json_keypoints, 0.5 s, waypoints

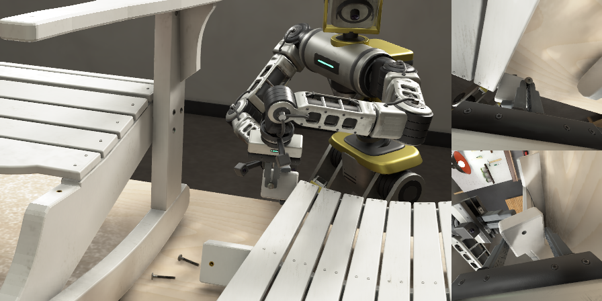R 421 317 103, 34 94 1, 1 0 -100, 70. L 469 338 130, -11 -28 -95, 85 -53 6, 5. Camera 1214 1591 810, -42 -82 -39, -90 44 2
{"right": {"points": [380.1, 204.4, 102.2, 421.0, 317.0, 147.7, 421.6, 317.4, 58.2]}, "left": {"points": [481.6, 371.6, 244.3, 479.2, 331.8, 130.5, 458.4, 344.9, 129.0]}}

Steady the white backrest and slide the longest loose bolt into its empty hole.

{"right": {"points": [380.5, 204.1, 102.2, 421.5, 316.9, 142.1, 421.9, 316.7, 62.1]}, "left": {"points": [489.6, 349.4, 241.4, 474.6, 317.0, 126.5, 459.8, 330.4, 126.3]}}
